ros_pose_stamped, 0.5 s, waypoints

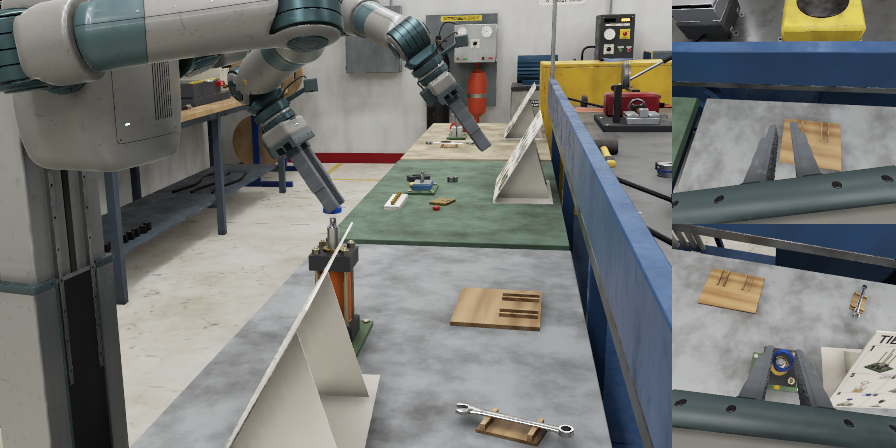R 424 122 265, 55 7 -84, 14 -99 0, 32. L 629 442 333, 54 20 -82, 34 -94 0, 20. Base. Camera 937 -1200 561, -35 91 -23, 94 35 -3
right_pose: {position: {x: 0.4240, y: 0.1217, z: 0.2645}, orientation: {x: -0.956, y: -0.066, z: -0.286, w: 0.018}}
right_gripper: {position: 0.0322}
left_pose: {position: {x: 0.6294, y: 0.4422, z: 0.3331}, orientation: {x: -0.938, y: -0.166, z: -0.298, w: 0.052}}
left_gripper: {position: 0.0202}
base: {forward: 0.0000, left: 0.0000, turn_left: 0.000}

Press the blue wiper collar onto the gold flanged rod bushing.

right_pose: {position: {x: 0.4235, y: 0.1231, z: 0.2471}, orientation: {x: -0.956, y: -0.067, z: -0.283, w: 0.018}}
right_gripper: {position: 0.0000}
left_pose: {position: {x: 0.6294, y: 0.4418, z: 0.3332}, orientation: {x: -0.938, y: -0.166, z: -0.298, w: 0.053}}
